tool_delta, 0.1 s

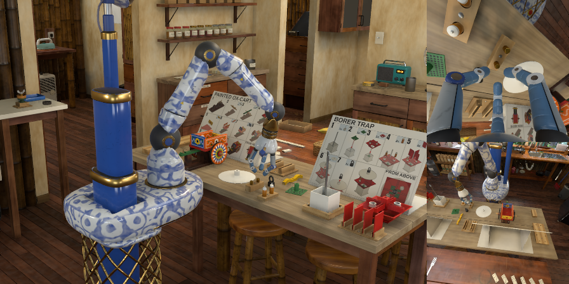R 189 675 1912, -17 97 17, -68 -24 69, 28, tips 0 -25 146, 18 10 146, -18 10 146. Base. Camera 751, 0 28 96, 100 -1 0

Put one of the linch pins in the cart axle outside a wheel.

R500500500500500500494t500505499i496498498m504498498 B500500500
